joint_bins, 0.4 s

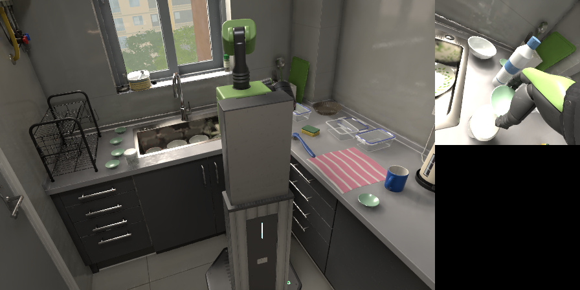R joints 39 17 81 -86 21, 655 -324 960, -1 0 -100, 88 -47 0, 71, tips 15 4 125, 24 91 126, 7 90 125, -11 43 56. Torso joints 728. Base. Camera -939 274 1710, 85 -14 -51, -21 -97 -8

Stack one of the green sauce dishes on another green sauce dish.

134 141 95 152 147 149 128 128 128 128 128 128 128 128 128 128 128 128 128 128 128 128
